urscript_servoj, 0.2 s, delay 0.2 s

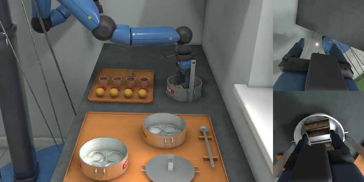R joints 0 35 55 1 -82 -4, 660 -210 863, 12 1 -99, 8 -100 0, 79. L joints 32 -16 139 0 -113 -32, 303 356 967, 15 9 -99, 1 -100 -9, 94. Torso joints 740. Base. Camera 275 -1475 1494, 12 88 -45, 99 -13 0
servoj([-0.0056, 0.6032, 0.9529, 0.0101, -1.4345, -0.0719]) # right
rq_move(41) # right
servoj([0.5619, -0.2707, 2.4191, -0.0007, -1.9755, -0.5624]) # left
rq_move(0) # left
set_torso([0.740])
set_base([0.000, 0.000, 0.0000])

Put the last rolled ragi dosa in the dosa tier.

servoj([-0.0066, 0.5500, 1.2473, 0.0002, -1.6920, -0.0376]) # right
rq_move(25) # right
servoj([0.5624, -0.2716, 2.4206, -0.0005, -1.9756, -0.5628]) # left
set_base([0.000, 0.000, -0.0001])
